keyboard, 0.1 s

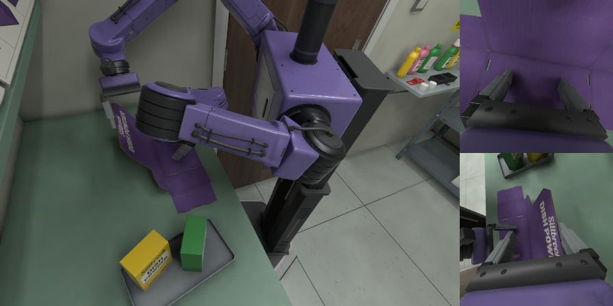R -233 460 522, 27 80 -53, -91 4 -41, 86. L -135 595 562, -62 74 -27, -40 0 92, 94. Base. Camera 616, 7 74 67, 100 -10 0

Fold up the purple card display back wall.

R> d10 r3 w4 j1 x29
